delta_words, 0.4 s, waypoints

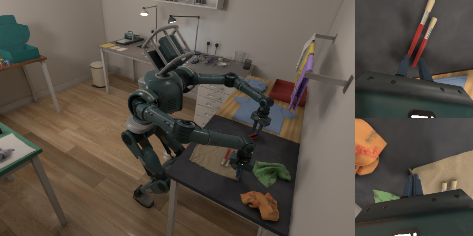R 363 809 695, 5 100 0, -86 4 51, 2. L 552 775 1032, -1 100 0, -57 0 82, 26. Base. Camera 1592, 4 57 82, 100 -6 0

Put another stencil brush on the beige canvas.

R right 0 close 2 L right 26 down 19 away 30 cw 7 B500500500
